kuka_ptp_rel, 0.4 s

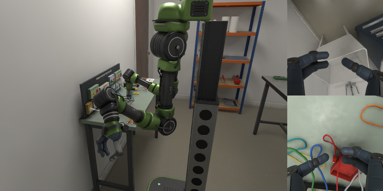R joints 9 -1 112 -36 -91 -121, 464 -342 934, 2 0 -100, -27 96 0, 25, tips 0 -22 129, 12 21 130, -12 21 130. L joints 43 -5 135 -53 -115 -100, 253 521 1052, 9 28 -96, -85 52 7, 27, tips 0 22 129, 12 -21 131, -12 -21 130. Torso joints 703. Base. Camera -27 1039 1544, 24 -90 -37, -97 -26 0

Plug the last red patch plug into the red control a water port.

R: PTP_REL {A1 0.29, A2 -0.75, A3 -1.36, A4 0.78, A5 2.91, A6 -0.59}
R: GRIP(22.4)
R: SET_thumb({thumb_x 0.0, thumb_y 2.2, thumb_z -1.1})
R: SET_index({index_x 0.0, index_y -2.1, index_z -1.1})
R: SET_middle({middle_x 0.0, middle_y -2.1, middle_z -0.9})
L: GRIP(26.7)
